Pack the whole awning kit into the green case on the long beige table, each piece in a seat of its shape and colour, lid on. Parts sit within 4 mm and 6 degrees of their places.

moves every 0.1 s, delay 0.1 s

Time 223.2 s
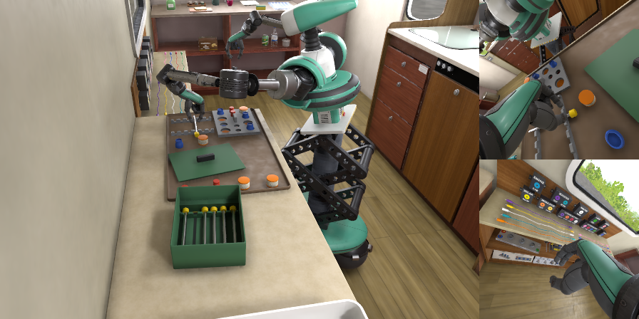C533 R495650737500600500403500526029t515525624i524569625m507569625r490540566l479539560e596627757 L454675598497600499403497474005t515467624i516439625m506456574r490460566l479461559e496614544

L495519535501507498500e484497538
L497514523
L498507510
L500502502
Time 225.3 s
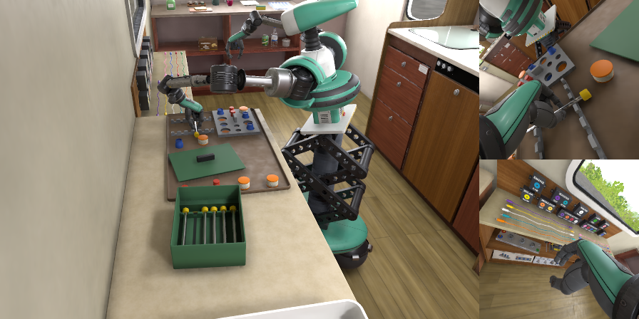C533 R495650737500600500403500526029t515525624i524569625m507569625r490540566l479539560e596627757 L452690612500600500401500483000t515462624i516442625m506456571r490460563l479461556e487617562

L501478497500499501500m500500497r500500497l500500498
L503472486499493502500m500500497r500500497l500500498
L504471473499485504500
L505473460498478507500i501506498m500500497r500499498l500499498
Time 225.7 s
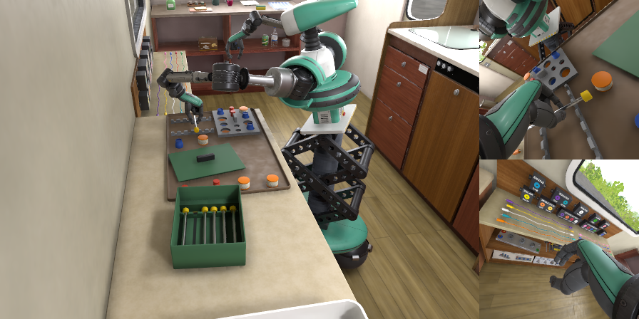C533 R494650737500600500403500526029t515525624i524569625m507569625r490540566l479539560e596627757 L452681608498600499403497476000t515462624i516442625m507456567r491460559l479461553e489614557

L506476452497474508500
L507478450496472507500m500500497r499499499l500499499
L506479451495472506500
L506480452494472506500m500499498r500499499l500499499
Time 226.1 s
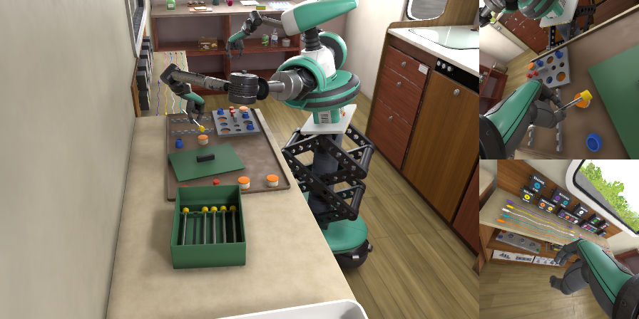C533 R495650737500600500403500526029t515525624i524569625m507569625r490540566l479539560e596627757 L455671587488599492421485441000t515462624i516442625m507456564r490459557l479460552e503614535

L506481451494471505500
L505484450494471504500
L504487450494471502500r499499499l500499500
L504489450496471501500
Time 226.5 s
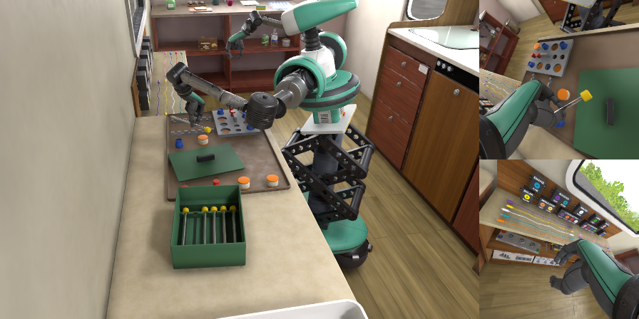C533 R495650737500600500403500526029t515525624i524569625m507569625r490540566l479539560e596627757 L457664565487597478454475415000t515462624i516442625m507455562r490458557l478459551e518627521

L504492449498471500500e519527492
L503495448499471499500e519523494
L503496448499472499500e516519496
L503497448499472500500e515516497
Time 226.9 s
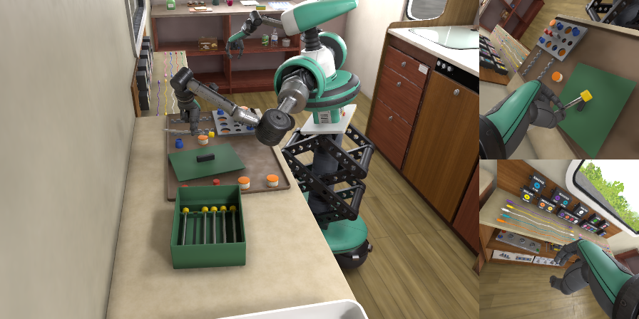C533 R495650737500600500403500526029t515525624i524569625m507569625r490540566l479539560e596627757 L459661543498596474495474404000t515462624i516442625m507455562r490458556l478458551e527640517

L504498448499471500500e512513498
L504498448499471499500e513506497
L503497448499472499500e510501497
L503497447499472500500e508499497
